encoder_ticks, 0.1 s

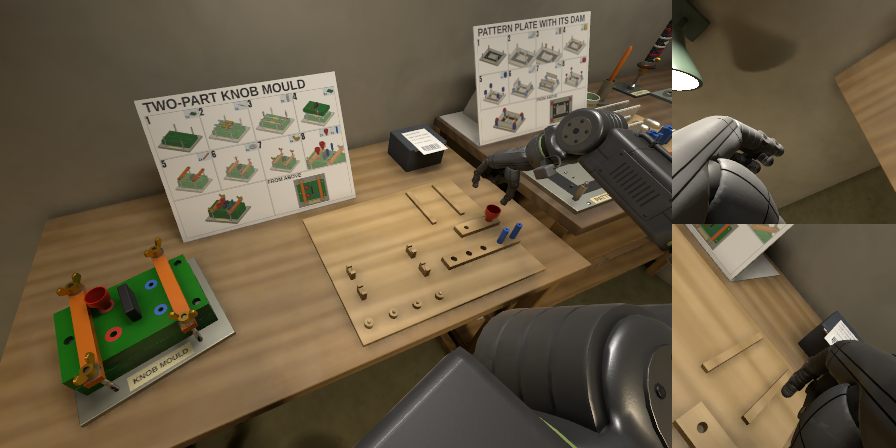R joints 123 121 -110 96 89 -66 -23, 314 -618 114, 0 1 -100, 100 -4 0, 37, tips 12 5 104, 13 73 105, 5 36 62, -8 34 55, -18 33 50. L joints -7 119 25 109 104 -63 33, 476 342 345, 0 0 -100, -100 0 0, 81, tips 13 10 103, 18 -89 104, 3 -90 105, -11 -90 102, -24 -88 86. Torso joints 666. Base. Head -38 46. Camera 115 -51 537, 55 -43 -72, -62 -78 0
3443,3424,802,3141,3060,1298,1788,37,12,5,104,13,73,105,5,36,62,-8,34,55,-18,33,50,1973,3398,2334,3292,3227,1327,2421,81,13,10,103,18,-89,104,3,-90,105,-11,-90,102,-24,-88,86,666,0,0,2048,1612,2567

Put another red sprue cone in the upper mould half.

3453,3419,774,3055,3091,1316,1686,37,13,5,104,13,73,105,5,36,62,-8,34,55,-18,33,49,1973,3399,2335,3291,3229,1326,2420,81,13,10,103,18,-89,104,3,-90,105,-11,-90,102,-24,-88,86,664,0,0,2048,1613,2567
